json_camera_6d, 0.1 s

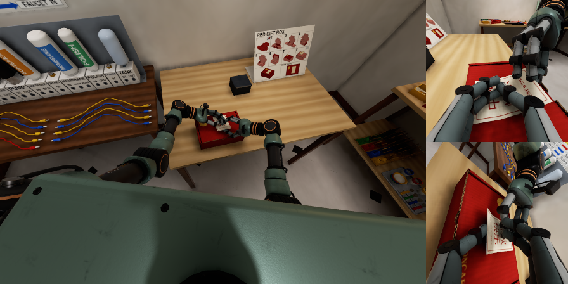R 64 -83 745, -80 -13 58, -14 -91 -39, 22, tips 0 -22 145, 12 17 146, -12 17 146. L 45 -122 783, 92 16 36, 2 89 -46, 0, tips 0 7 145, 12 -3 146, -12 0 144. Base. Camera 738, 0 -46 -89
{"right": {"position": [0.064, -0.083, 0.745], "rotation": [-0.580, 0.396, -0.712, -0.137, -0.909, -0.393], "gripper": 0.022, "thumb": [0.000, -0.022, 0.145], "index": [0.012, 0.017, 0.146], "middle": [-0.012, 0.017, 0.146]}, "left": {"position": [0.045, -0.122, 0.783], "rotation": [0.388, -0.428, -0.816, 0.023, 0.890, -0.456], "gripper": 0.000, "thumb": [0.000, 0.007, 0.145], "index": [0.012, -0.003, 0.146], "middle": [-0.012, 0.000, 0.144]}, "base": [0.000, 0.000, 0.000]}

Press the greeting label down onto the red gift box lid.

{"right": {"position": [0.067, -0.071, 0.737], "rotation": [-0.576, 0.392, -0.717, -0.137, -0.911, -0.388], "gripper": 0.019, "thumb": [0.000, -0.020, 0.144], "index": [0.012, 0.017, 0.146], "middle": [-0.012, 0.016, 0.146]}, "left": {"position": [0.042, -0.114, 0.792], "rotation": [0.404, -0.433, -0.806, 0.024, 0.885, -0.464], "gripper": 0.000, "thumb": [0.000, 0.004, 0.144], "index": [0.012, 0.000, 0.145], "middle": [-0.012, -0.002, 0.145]}, "base": [0.000, 0.000, 0.000]}
